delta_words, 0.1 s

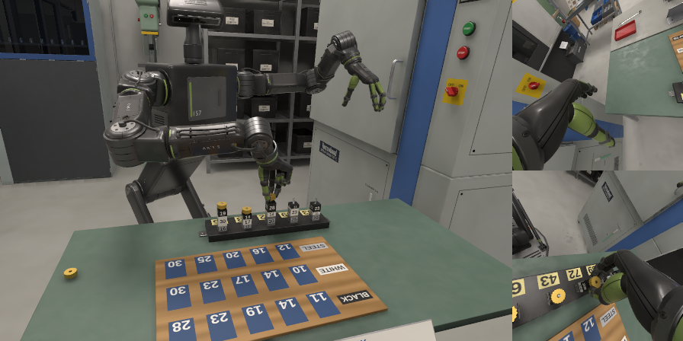R 53 364 807, 4 100 0, 49 -2 87, 18, tips 15 29 124, 24 62 125, 7 63 125, -10 42 56, -22 42 51. L 354 144 1060, 0 100 0, -71 0 70, 96, tips 15 12 123, 21 -106 124, 4 -106 125, -13 -107 122, -28 -104 102. Base. Camera 480, 1 34 94, 100 -3 0

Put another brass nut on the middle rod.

R down 3 cw 2 tipleft 2 close 15t501515496i499494498m499491496r500500500l501499501 L right 0 tipaway 0 B500500500
